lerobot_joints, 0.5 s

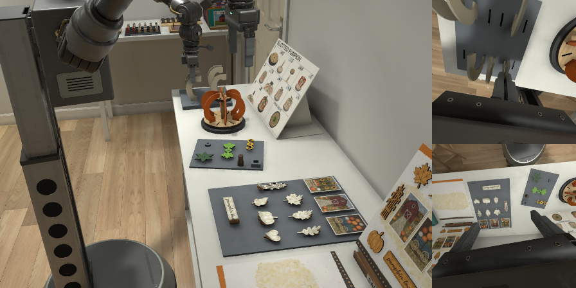R joints 150 40 -134 109 -78 40 146, 453 -358 442, 0 0 -100, 0 100 0, 110. L joints 100 46 -122 103 -64 1 -44, 496 364 117, 0 0 -100, -15 -99 0, 4. Torso joints 790. Base. Camera 81 -1386 783, 25 84 -48, 96 -29 -2
{"right_j1.pos": 150.2, "right_j2.pos": 40.2, "right_j3.pos": -133.6, "right_j4.pos": 109.5, "right_j5.pos": -77.8, "right_j6.pos": 40.2, "right_j7.pos": 146.2, "right_grip.pos": 100, "left_j1.pos": 99.5, "left_j2.pos": 46.2, "left_j3.pos": -122.4, "left_j4.pos": 103.0, "left_j5.pos": -63.9, "left_j6.pos": 1.0, "left_j7.pos": -43.7, "left_grip.pos": 3, "t1.pos": 789.7, "forward.pos": 0.0, "left.pos": 0.0, "turn_left.pos": 0.0}

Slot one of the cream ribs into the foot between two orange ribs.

{"right_j1.pos": 150.2, "right_j2.pos": 40.3, "right_j3.pos": -133.7, "right_j4.pos": 109.5, "right_j5.pos": -77.8, "right_j6.pos": 40.2, "right_j7.pos": 146.2, "right_grip.pos": 100, "left_j1.pos": 108.8, "left_j2.pos": 47.7, "left_j3.pos": -119.8, "left_j4.pos": 107.0, "left_j5.pos": -71.6, "left_j6.pos": 7.6, "left_j7.pos": -41.5, "left_grip.pos": 0, "t1.pos": 789.9, "forward.pos": 0.0, "left.pos": 0.0, "turn_left.pos": 0.0}
